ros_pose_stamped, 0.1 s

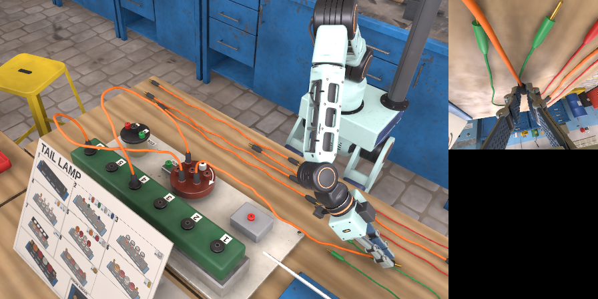R 447 366 35, -25 66 -71, -94 -35 0, 14. Base. Camera 1143 438 905, -57 -47 -68, -65 76 2
pose: {position: {x: 0.4469, y: 0.3663, z: 0.0349}, orientation: {x: -0.761, y: 0.526, z: 0.312, w: 0.216}}
gripper: {position: 0.0137}
base: {forward: 0.0000, left: 0.0000, turn_left: 0.000}

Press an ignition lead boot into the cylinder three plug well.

pose: {position: {x: 0.4572, y: 0.3489, z: 0.0799}, orientation: {x: -0.774, y: 0.540, z: 0.272, w: 0.189}}
gripper: {position: 0.0000}
base: {forward: -0.0002, left: 0.0001, turn_left: 0.000}
